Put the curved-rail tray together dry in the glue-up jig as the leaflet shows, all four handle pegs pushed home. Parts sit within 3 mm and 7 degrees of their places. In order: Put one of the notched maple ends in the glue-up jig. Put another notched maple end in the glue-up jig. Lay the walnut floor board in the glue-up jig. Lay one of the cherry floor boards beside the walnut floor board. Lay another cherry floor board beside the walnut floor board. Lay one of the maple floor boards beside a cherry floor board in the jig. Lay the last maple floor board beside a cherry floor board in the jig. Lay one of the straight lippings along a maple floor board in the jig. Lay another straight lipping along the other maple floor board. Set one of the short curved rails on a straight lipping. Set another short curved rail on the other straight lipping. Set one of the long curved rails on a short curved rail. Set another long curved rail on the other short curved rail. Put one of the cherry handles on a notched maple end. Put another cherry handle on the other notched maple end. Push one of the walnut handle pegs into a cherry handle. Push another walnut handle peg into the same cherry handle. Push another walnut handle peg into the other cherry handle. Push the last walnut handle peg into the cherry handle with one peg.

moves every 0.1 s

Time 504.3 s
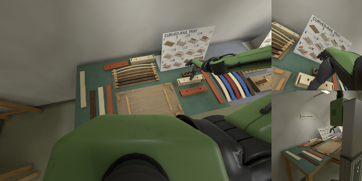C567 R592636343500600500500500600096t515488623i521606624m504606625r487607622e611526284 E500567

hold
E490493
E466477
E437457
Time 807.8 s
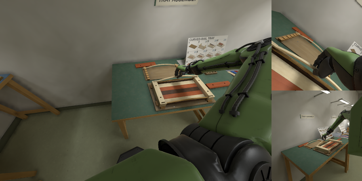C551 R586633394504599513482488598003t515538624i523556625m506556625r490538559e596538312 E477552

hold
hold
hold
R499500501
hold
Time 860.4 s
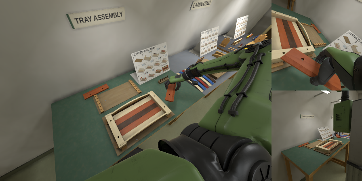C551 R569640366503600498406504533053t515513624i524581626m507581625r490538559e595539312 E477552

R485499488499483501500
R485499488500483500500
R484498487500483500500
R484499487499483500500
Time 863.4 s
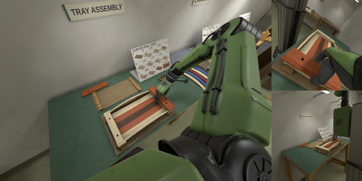C551 R546641347504600499416503446053t515513624i524581626m507581625r490538559e574532326 E477552

R500502500
R500504500
R500504500
hold
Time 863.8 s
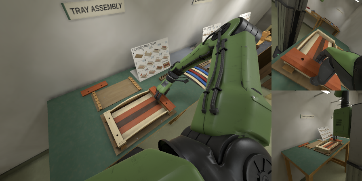C551 R546641347504600499416503446053t515513624i524581626m507581625r490538559e574532326 E477552

hold
Rt500508499i500496500m500496499
Rt500501500i500501500m500500501
Rt500499500i500502500m500501500
Rt500498500i500503500m500503500
Rt500497500i500504500m500504500
Rt500494500i500505500m500506500r500500502
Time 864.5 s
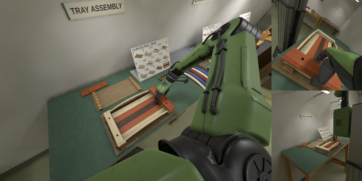C551 R546641347504600499416503446059t515510624i524585626m507584625r490538559e574532326 E477552

Rm500504500r500501504
Rt500497500r500502506
hold
Rr500501503
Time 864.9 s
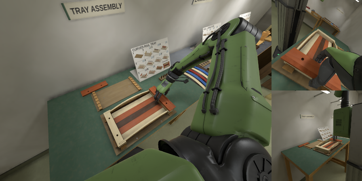C551 R546641347504600499416503446068t515505624i524588626m507588625r490540565e574532326 E477552

hold
hold
R499498500
R499492500e500493500
R500485500e500485500
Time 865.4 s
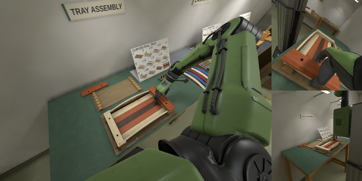C551 R546640347504600499416503446068t515505624i524588626m507588625r490540565e574533326 E477552

R500477500e500479500
R500473499e501477499
R500472499e501476499
R501475499e501478500
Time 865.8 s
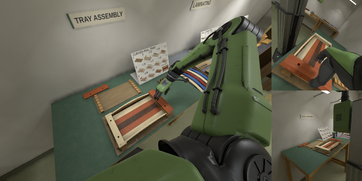C551 R546639347503600498416502446068t515505624i524588626m507588625r490540565e574533326 E477552

R501476499e500478500
R500477499e500478500
R500478499e500478500
R500481499e499479501
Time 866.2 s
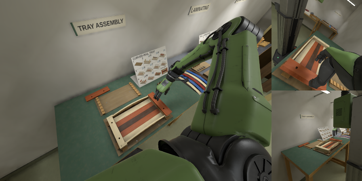C551 R546640347503600499416502446068t515505624i524588626m507588625r490540565e574533326 E477552

R501488499e499485501
hold
R500500500
hold
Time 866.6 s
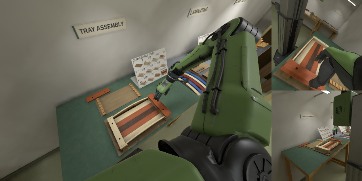C551 R546641347504600499416503446068t515505624i524588626m507588625r490540565e574532326 E477552

hold
hold
B497500500
B487500500
B472500500
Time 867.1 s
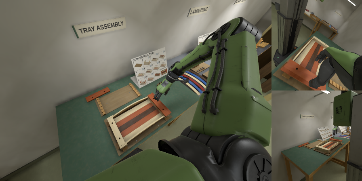C551 R546641347504600499416503446068t515505624i524588626m507588625r490540565e575532325 E477552

B458500501
B450500501
B449500501
B455500501
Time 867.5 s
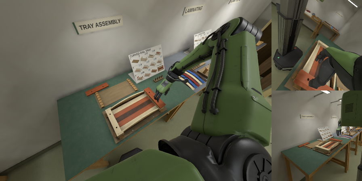C551 R546640348504600499416503446068t515505624i524588626m507588625r490540565e573532328 E477552

B467500501
B485500500
B499500506
B506500519
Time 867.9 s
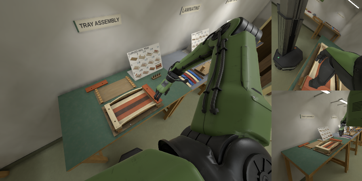C551 R546641348504600499416503446068t515505624i524588626m507588625r490540565e573532328 E477552

B510500535
R498499501 B514501549
B517501560
R497500501 B519501566
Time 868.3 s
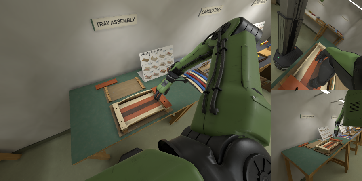C551 R546640348504600499416503446068t515505624i524588626m507588625r490540565e573532327 E477552

B520501570
R499500500 B520501571
B518501566
B516501558
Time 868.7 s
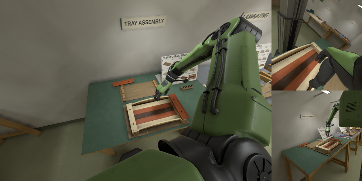C551 R546641347504600499416503446068t515505624i524588626m507588625r490540565e574532326 E477552

B513501546
B509500532
B504500516
R502500499 B501500507
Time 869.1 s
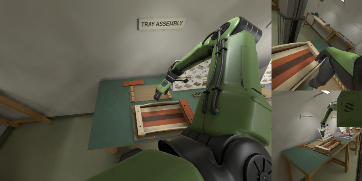C551 R546641347504600499416503446068t515505624i524588626m507588625r490540566e574532326 E477552

B500500508
R501500499 B500500516
B500500525
R498500501 B500500533
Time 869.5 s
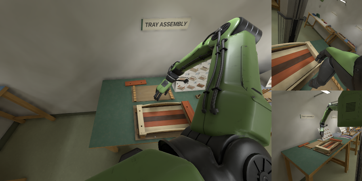C551 R546641347504600499416503446068t515505624i524588626m507588625r490540565e572532328 E477552

B500500541
B500500548
B500500555
R499500500 B500500561
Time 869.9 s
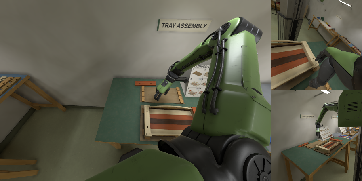C551 R546641347504600499416503446068t515505624i524588626m507588625r490540566e573532327 E477552

R498500501 B500500566
B500500571
B500500575
R499499499500499500500 B500500578
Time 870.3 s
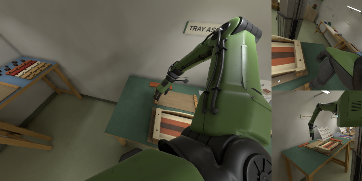C551 R546641347504600499416503446068t515505624i524588626m507588625r490540566e573532326 E477552

B500500580
B500500583
B500500584
B500500583
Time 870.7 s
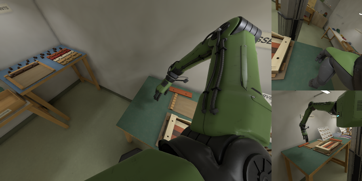C551 R546640347504600499416503445068t515505624i524588626m507588625r490540566e573532326 E477552

B500500582
B500500581
B500500578
R500500500 B500500574
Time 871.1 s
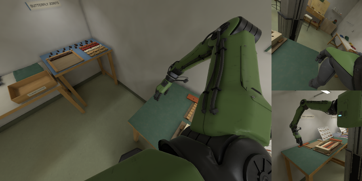C551 R546640347504600499416503445068t515505624i524588626m507588625r490540565e573532327 E477552

B500500570
B500500565
B500500560
B500500553
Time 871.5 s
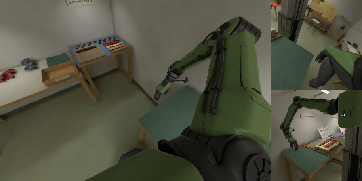C551 R546641347504600499416503445068t515505624i524588626m507588625r490540565e573532327 E477552

B500500547
B500500539
R501500499 B500500531
R501500499500501500500 B500500523
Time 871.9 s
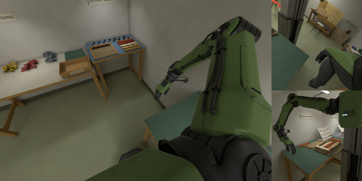C551 R546641347504600499416503445068t515505624i524588626m507588625r490540566e573532327 E477552

B500500516
R501500500
hold
hold
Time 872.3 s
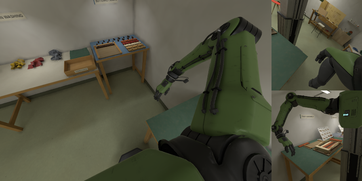C551 R546641347504600499416503446068t515505624i524588626m507588625r490540566e574532326 E477552

hold
hold
hold
R502503501500505499500
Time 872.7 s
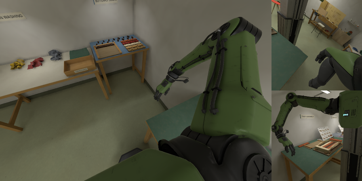C551 R546641347504600499416503446068t515505624i524588626m507588625r490540566e574532327 E477552

R505507502501510497500
R507510503502514496500
R508511503502516496500
R508511504501517496500
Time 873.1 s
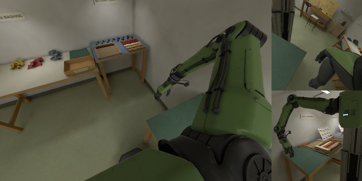C551 R550645349510600500406509466068t515505624i524588626m507588625r490540566e577534325 E477552

R508511504501517496500
R509511504501517496500
R510510504501517496500
R510509504502517497500
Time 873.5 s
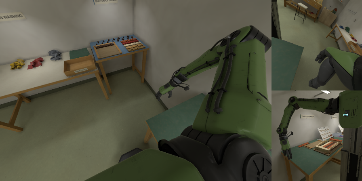C551 R553649350515599498402515488068t515505624i524588626m507588625r490540566e582536323 E477552

R511509504502518497500
R511509504501518498500
R512508504501517498500
R512508505501517498500
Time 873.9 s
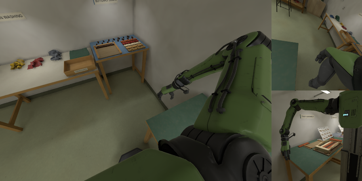C551 R559653352518598495403518517068t515505624i524588626m507588625r490540566e587539320 E477552

R513508505502517498500
R514508504502517498500
R515508504501518499500
R515507504501518499500
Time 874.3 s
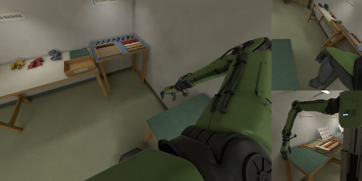C551 R566657354518598492412520543068t515505624i524588626m507588625r490540566e591541317 E477552

R516507504502517499500
R517507503502517499500
R517507503502517499500
R518506503502518500500
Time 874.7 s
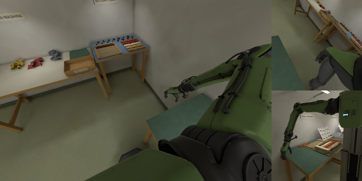C551 R573660355517598490426519564068t515505624i524588626m507588625r490540566e596544313 E477552

R519506503501518500500
R520506502501517500500
R521507501502517500500
R523506501502517500500
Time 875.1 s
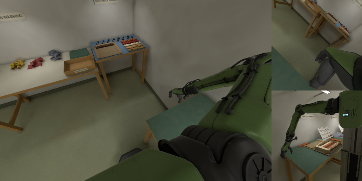C551 R582662356513598488446517582068t515505624i524588626m507588625r490540566e600548308 E477552

R524506501502517500500
R524506500502518500500
R525506499503518500500
R527506498503517500500
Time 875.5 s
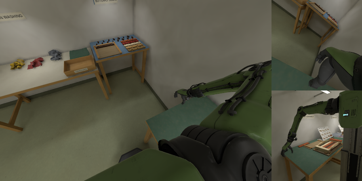C551 R593665356510599489469514594068t515505624i524588626m507588625r490540566e604551303 E477552

R528505497502517500500
R529505496502517501500
R530506496503517500500
R531506494503518500500
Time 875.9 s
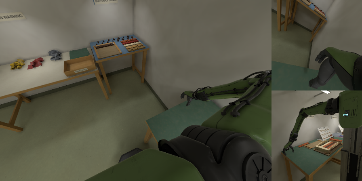C551 R605667354506599490494510599068t515505624i524588626m507588625r490540566e608554298 E477552

R533505493503518500500
R535505491503517500500
R537506489503517500500
R538506487503517501500
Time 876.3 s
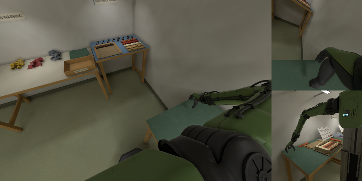C551 R621670350503600493520506598068t515505624i524588626m507588625r490540566e612558291 E477552

R539505485503517500500
R540504482503518500500
R542504479503518500500
R543504477503517499500
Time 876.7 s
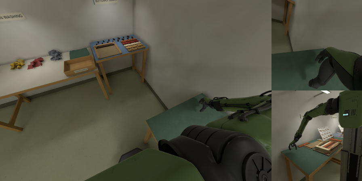C551 R639672342501600498545502589068t515505624i524588626m507588625r490540566e615563283 E477552

R543504475502516499500
R542503473502516499500
R541502471502515499500
R540501468502514499500
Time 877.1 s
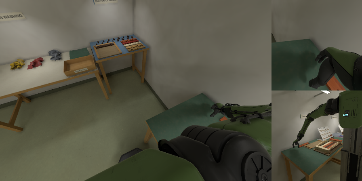C551 R657673331502600500565499576068t515505624i524588626m507588625r490540566e617566276 E477552

R539500466502513499500
R538499465502513499500
R535499464502512499500
R534498463501512499500
